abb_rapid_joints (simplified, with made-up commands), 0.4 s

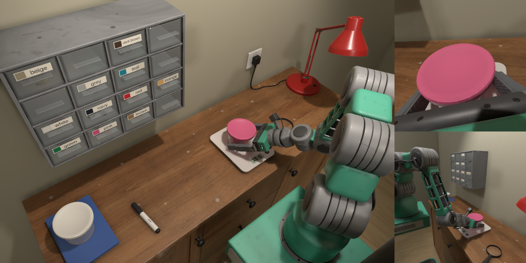R joints 59 21 50 94 -59 0 -73, 499 -166 843, 80 33 -50, 39 -92 0, 110. Torso joints 539. Camera 3 454 1700, 52 -43 -73, -60 -80 4
MoveAbsJ [58.8,21.4,49.9,94.3,-58.8,-0.1,-73.4], v10, fine, tool0;
g_MoveTo 110.0;
Set_torso [538.9];

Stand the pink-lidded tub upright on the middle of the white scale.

MoveAbsJ [59.6,20.8,49.9,94.9,-59.1,0.6,-73.8], v10, fine, tool0;
